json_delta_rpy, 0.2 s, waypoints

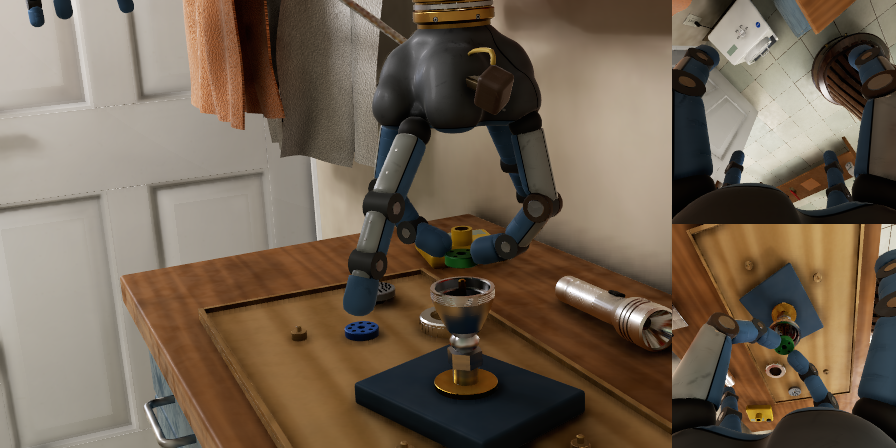R 739 -253 141, 0 0 -100, -63 78 0, 20, tips 0 -19 163, 132 0 168, 0 20 163, -134 0 167. L 382 452 348, 7 -4 -100, 27 -96 5, 195, tips 0 110 179, 110 0 179, 0 -110 179, -110 0 179. Camera 519 -906 355, 18 95 -26, 98 -20 -7

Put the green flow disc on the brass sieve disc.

{"right": {"position": {"x": -0.6, "y": 1.5, "z": -2.3}, "rotation": {"roll": 0.0, "pitch": -0.7, "yaw": -0.1}, "grip": 0.03, "thumb": {"thumb_x": 0.0, "thumb_y": 2.1, "thumb_z": -1.8}, "index": {"index_x": 0.0, "index_y": 0.0, "index_z": -0.1}, "middle": {"middle_x": 0.0, "middle_y": -4.8, "middle_z": -2.8}, "ring": {"ring_x": -3.5, "ring_y": 0.0, "ring_z": -2.9}}, "left": {"position": {"x": 0.5, "y": 0.1, "z": -0.3}}}
